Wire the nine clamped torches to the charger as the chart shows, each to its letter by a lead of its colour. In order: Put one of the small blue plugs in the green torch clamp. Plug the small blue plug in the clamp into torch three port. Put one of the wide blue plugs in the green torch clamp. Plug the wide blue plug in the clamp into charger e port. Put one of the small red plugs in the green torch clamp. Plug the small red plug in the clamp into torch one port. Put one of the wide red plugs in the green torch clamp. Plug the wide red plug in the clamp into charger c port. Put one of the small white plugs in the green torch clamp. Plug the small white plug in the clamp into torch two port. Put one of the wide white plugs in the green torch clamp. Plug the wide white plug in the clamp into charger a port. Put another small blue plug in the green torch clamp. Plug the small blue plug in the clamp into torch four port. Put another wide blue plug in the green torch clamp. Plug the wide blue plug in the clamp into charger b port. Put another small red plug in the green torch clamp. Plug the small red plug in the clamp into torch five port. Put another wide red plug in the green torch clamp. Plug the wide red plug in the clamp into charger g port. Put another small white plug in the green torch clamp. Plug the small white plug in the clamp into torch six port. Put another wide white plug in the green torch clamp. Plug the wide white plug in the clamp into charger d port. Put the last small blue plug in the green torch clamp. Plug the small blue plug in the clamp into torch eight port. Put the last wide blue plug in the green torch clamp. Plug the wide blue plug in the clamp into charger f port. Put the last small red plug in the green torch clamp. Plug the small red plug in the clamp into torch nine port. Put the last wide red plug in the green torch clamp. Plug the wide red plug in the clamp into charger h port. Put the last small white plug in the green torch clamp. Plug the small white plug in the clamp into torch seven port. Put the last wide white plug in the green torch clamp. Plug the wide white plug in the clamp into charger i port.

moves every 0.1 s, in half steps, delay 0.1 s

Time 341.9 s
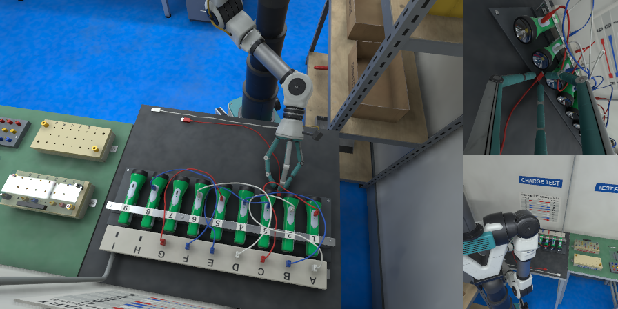C565 R533690310486556419410459487024t500481700i515509699m484509699e490638440

hold
R500498504
hold
Rt500501500
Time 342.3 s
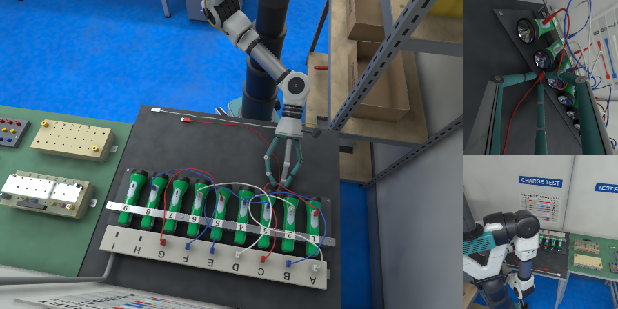C565 R533690311487554417410458487023t500482699i515509699m484509699e488638441

R500502502498498502500t500503499i498498499m502499499
R500510502498496502500t500501500i500500501m499500500
R500516502t500501500i499500500m501500500
R500520502t500504499i495497498m505497499
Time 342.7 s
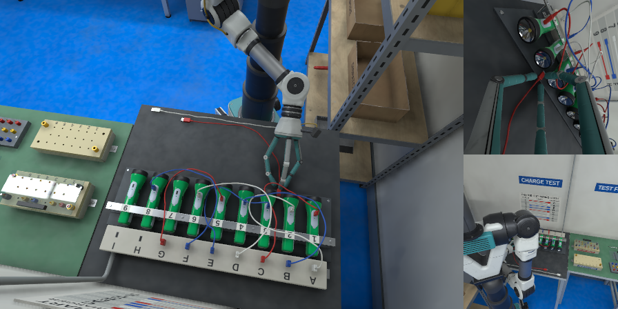C565 R533691311487553416411457487021t500484699i515508699m485509699e488638441

R500514500t500501500i499499500m501499501
R500508500t500502500i497498500m502499500
Rt500498501i502501501m498501501
Rt500498501i500500501
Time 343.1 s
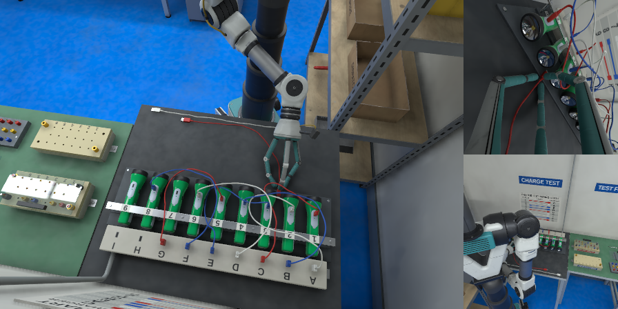C565 R533693311488553416411457486014t500487699i512507699m489508699e487638440

Rt500503501i497498501m502498501
Ri496498500
Rt500504501i495497500m503497501
R500502500t500505500i499500500m504497500
Rt500505500m504496500
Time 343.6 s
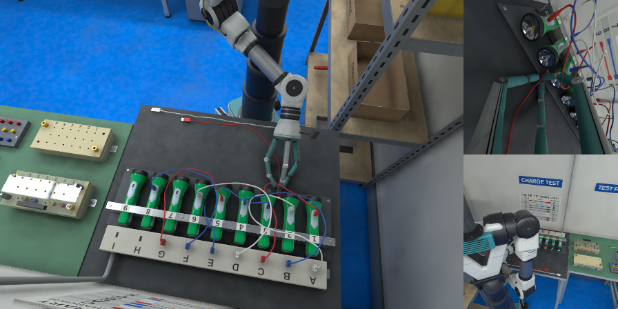C565 R533693311488553416411457486008t500491700i509505700m491507700e487638440

Rt500506500m504496500
Rt500503498i495497498m503497498
Rt500508497i488493496m509493496
Rt500512495i483490494m514490493
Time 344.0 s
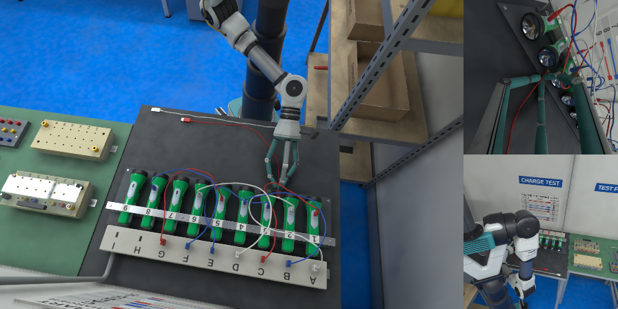C565 R533693311488553416411457486005t500494700i510506700m493505700e487638440

hold
R500496506i484491494
R503490512
R503484520
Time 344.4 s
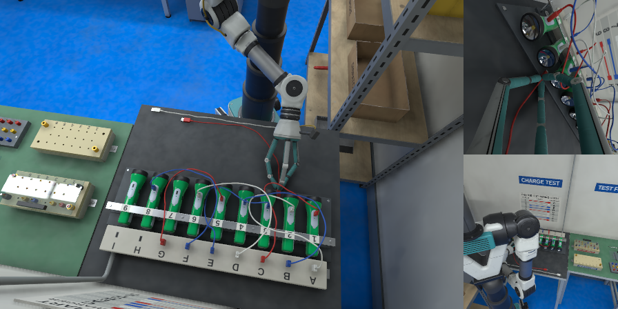C565 R533693311488553416411457486002t500495699i509505700m494505700e487638440

R506478524e493496517
R506474526
R506470526t500510496i488493494m513491494
R504476522t500508497i491495496m510493496
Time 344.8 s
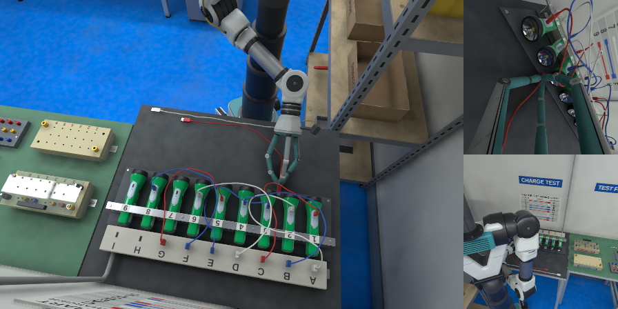C565 R534690314488553416411457486000t500495699i506503699m494505700e486638442

hold
hold
hold
R502496502
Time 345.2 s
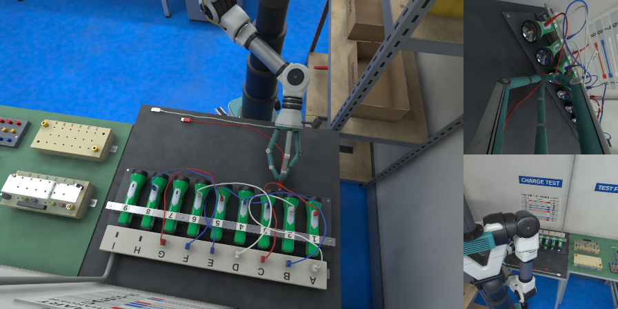C565 R534687316488553416411457486001t500495699i506504699m494505700e486637445

hold
hold
R494480523504494504500
R484456551511486509500
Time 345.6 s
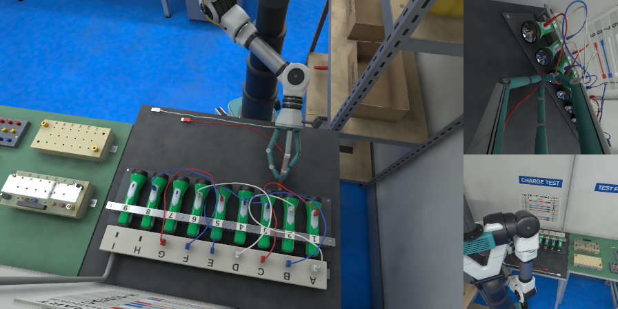C565 R534687316488553416411457486001t500495699i506504699m494505700e486637445

R461434569519476513500e441476565
R433424569521472516500e416472560
R404424553523468518500e389472540
R385426539526468520500e369472518
